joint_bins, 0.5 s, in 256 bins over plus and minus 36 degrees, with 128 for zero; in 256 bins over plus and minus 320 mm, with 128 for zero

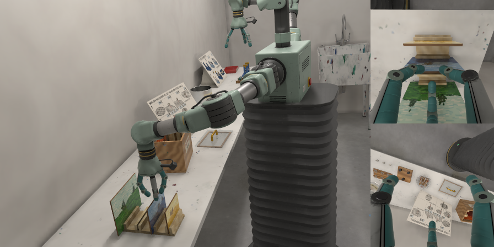R joints -9 128 24 97 -91 118 70, 371 -425 489, 0 0 -100, 0 100 0, 142, tips 0 -82 147, 71 41 147, -71 41 147. L joints 82 89 -97 85 -115 89 101, 345 631 133, 0 0 -100, -66 75 0, 35, tips 0 25 146, 23 -13 146, -22 -13 146. Torso joints 477. Base. Camera -354 1520 786, 48 -81 -34, -87 -47 -13

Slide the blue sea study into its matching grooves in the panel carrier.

128 128 128 128 128 128 128 255 128 128 128 128 128 128 128 128 128 121 125 125 125 134 115 133 38 128 126 128 126 129 128 130 129 128 128 128 128 128
